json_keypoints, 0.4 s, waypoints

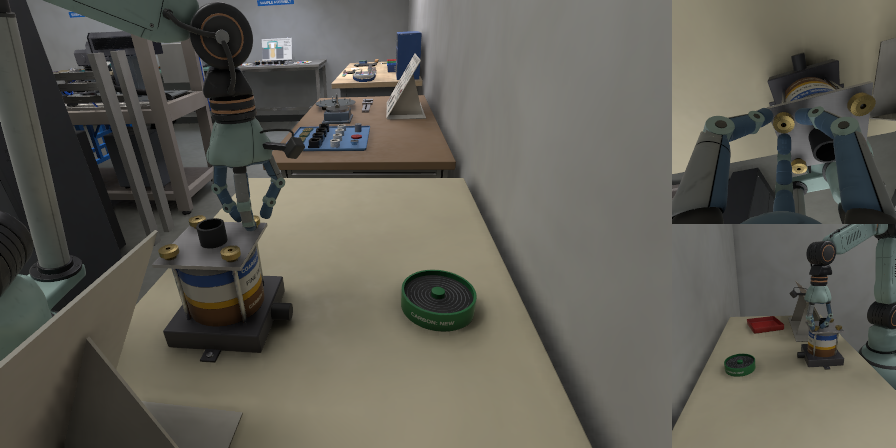R 343 95 172, -1 0 -100, -78 -62 0, 30, tips 0 -23 147, 20 12 147, -20 12 146. Base. Camera 500 -430 431, -4 88 -47, 100 2 -5
{"arm": {"points": [344.1, 94.4, 292.2, 362.8, 110.3, 172.1, 323.8, 79.1, 172.3], "thumb": [0.0, -23.2, 146.5], "index": [19.7, 11.7, 146.7], "middle": [-19.5, 11.7, 146.4]}, "base": [0.0, 0.0, 0.000]}

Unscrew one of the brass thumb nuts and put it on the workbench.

{"arm": {"points": [343.9, 94.3, 286.2, 354.4, 101.7, 166.1, 331.2, 87.2, 166.3], "thumb": [0.0, -13.6, 143.8], "index": [8.6, 4.7, 142.3], "middle": [-8.7, 5.0, 142.4]}, "base": [0.0, 0.2, 0.000]}
